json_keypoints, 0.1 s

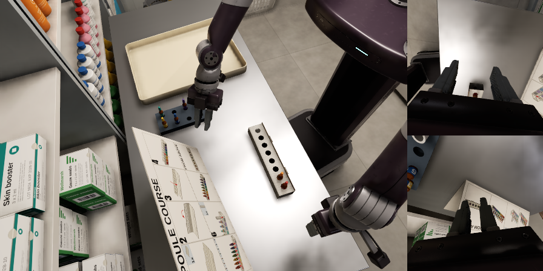R 631 -29 128, 34 30 -89, -65 76 0, 21. L 512 391 122, 0 1 -100, 97 -24 0, 62. Base. Camera 772 361 794, -16 -46 -87, -87 48 -9
{"right": {"points": [590.0, -64.6, 235.0, 644.6, -44.7, 128.0, 617.9, -13.5, 128.0]}, "left": {"points": [511.6, 389.8, 242.1, 551.7, 380.6, 122.2, 472.4, 400.4, 122.0]}, "base": [0.0, 0.0, 0.000]}

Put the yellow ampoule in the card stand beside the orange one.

{"right": {"points": [610.4, -105.3, 234.8, 669.1, -92.5, 128.9, 647.0, -58.0, 128.8]}, "left": {"points": [511.7, 389.6, 242.2, 551.8, 380.5, 122.2, 472.4, 400.2, 122.1]}, "base": [-0.1, -0.1, 0.000]}
